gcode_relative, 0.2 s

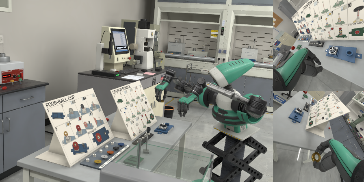R 468 -302 106, 1 0 -100, 96 29 1, 31, tips 14 22 125, 24 68 126, 6 68 125, -10 43 56, -22 42 51. L 592 108 123, 1 0 -100, -100 7 -1, 0, tips 15 -37 124, 16 -56 125, 6 -44 74, -10 -40 66, -21 -39 60. Base. Camera 1726 1480 612, -49 -85 -20, -87 49 7

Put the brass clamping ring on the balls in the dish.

T1 G91 G1 X-0.1 Y-0.4 Z-0.1 A0.0 B0.0 C0.0 S16.1
M100 (base) 4.8 10.6 -1.1
